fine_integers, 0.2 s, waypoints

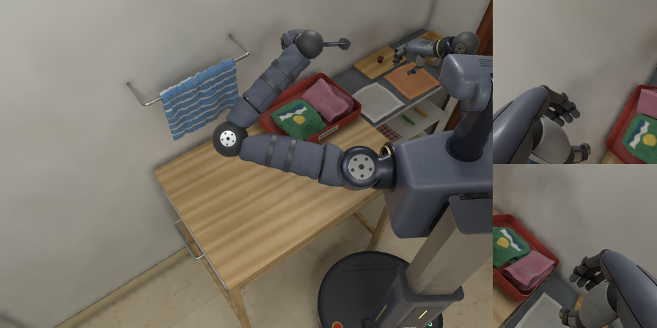R 568 -40 1123, 19 20 -96, 67 69 28, 39, tips 15 19 124, 21 74 125, 4 74 125, -13 75 122, -28 77 110. L 476 336 1278, 25 11 -96, -97 -3 -25, 40, tips 15 -19 125, 21 -74 125, 4 -75 125, -12 -75 122, -28 -77 109. Base. Camera -503 447 2099, 58 5 -81, -2 -100 -8
56808,-4027,112337,11304,27955,3960,3939,1490,1948,12407,2100,7374,12523,388,7401,12525,-1262,7503,12174,-2762,7654,10960,47612,33630,127803,-20856,19924,-1490,4019,1493,-1930,12473,2064,-7443,12519,424,-7455,12518,-1234,-7504,12155,-2773,-7701,10944,0,0,0

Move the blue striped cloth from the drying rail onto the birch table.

56799,-4026,112362,11302,27948,3960,3962,1493,1949,12404,2095,7292,12519,390,7406,12522,-1259,7512,12174,-2763,7615,10959,46073,36126,129094,-21608,18755,-1338,4023,1482,-1955,12472,2070,-7521,12520,422,-7448,12521,-1239,-7577,12154,-2767,-7684,10945,14,0,3
